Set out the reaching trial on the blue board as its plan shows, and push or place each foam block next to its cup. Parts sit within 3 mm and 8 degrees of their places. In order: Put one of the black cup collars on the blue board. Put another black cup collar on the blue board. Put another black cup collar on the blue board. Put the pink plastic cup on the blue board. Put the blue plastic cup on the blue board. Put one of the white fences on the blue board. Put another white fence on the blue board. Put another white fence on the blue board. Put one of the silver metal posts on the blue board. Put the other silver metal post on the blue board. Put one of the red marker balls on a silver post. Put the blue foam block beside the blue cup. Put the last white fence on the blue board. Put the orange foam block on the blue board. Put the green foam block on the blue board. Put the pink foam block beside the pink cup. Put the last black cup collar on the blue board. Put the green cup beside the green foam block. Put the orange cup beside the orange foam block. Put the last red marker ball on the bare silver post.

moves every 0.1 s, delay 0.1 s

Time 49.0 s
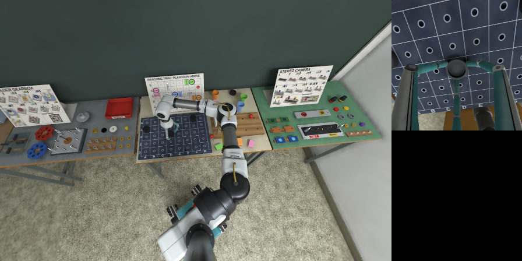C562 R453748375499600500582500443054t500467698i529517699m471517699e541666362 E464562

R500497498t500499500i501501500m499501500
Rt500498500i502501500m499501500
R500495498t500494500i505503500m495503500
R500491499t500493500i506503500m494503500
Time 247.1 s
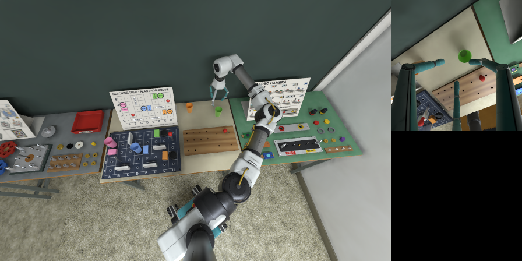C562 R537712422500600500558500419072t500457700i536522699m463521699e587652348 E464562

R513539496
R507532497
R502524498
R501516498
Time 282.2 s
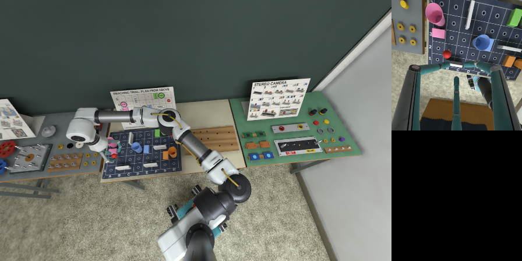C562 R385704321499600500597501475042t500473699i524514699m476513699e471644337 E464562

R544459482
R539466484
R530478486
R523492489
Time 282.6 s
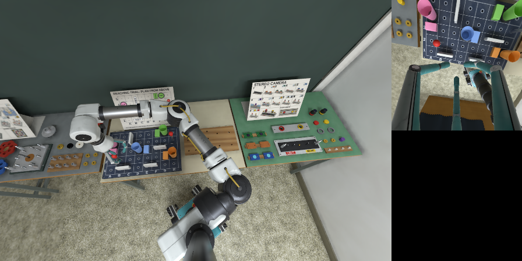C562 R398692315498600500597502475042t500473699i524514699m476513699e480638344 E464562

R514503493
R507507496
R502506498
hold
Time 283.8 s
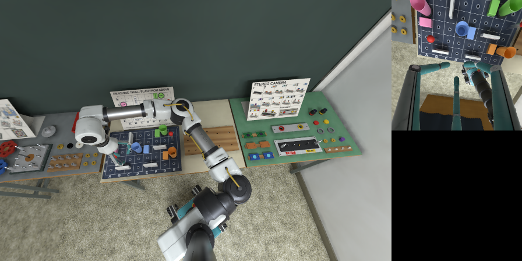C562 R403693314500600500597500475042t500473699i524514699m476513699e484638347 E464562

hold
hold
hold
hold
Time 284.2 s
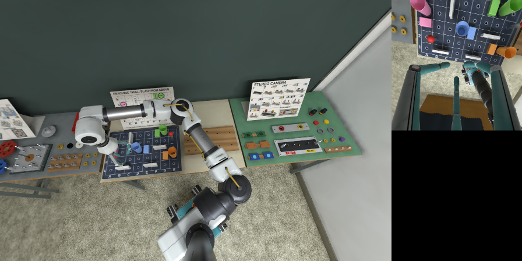C562 R403693313500600500597500475042t500473699i524514699m476513699e484638347 E464562

hold
hold
hold
hold
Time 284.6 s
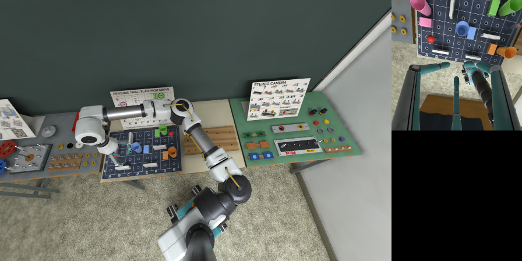C562 R403693313500600500597500475042t500473699i524514699m476513699e484638347 E464562

done
